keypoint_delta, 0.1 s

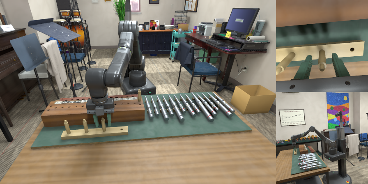R -159 468 554, 0 100 -1, 99 0 10, 44. Base. Camera 541, 0 48 88, 100 0 0

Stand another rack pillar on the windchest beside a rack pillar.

R500500500537500504464500497 B500500500
